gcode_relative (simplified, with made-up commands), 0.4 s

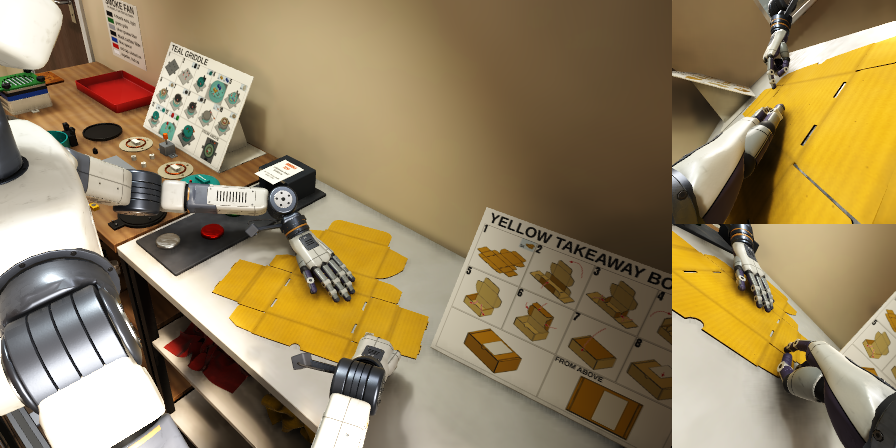R 506 -185 792, 21 15 -97, 79 55 25, 0, tips 33 78 95, 29 114 119, 5 40 64, -10 38 59, -22 38 54. L 566 81 761, 3 -27 -96, -8 96 -27, 30, tips 56 -104 74, 27 -144 96, 4 -155 101, -18 -144 97, -40 -123 85. Base. Camera 72 -609 1575, 50 64 -59, 81 -58 6

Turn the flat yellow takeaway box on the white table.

T1 G91 G1 X-16.9 Y-5.6 Z-0.4
T1 M100 (index) 0.0 -4.8 2.8
T2 G91 G1 X-3.0 Y-8.5 Z-0.3 A0.0 B0.0 C0.0 S14.9
T2 M100 (middle) 0.2 4.1 3.1
T2 M100 (ring) -0.4 -1.4 -0.7
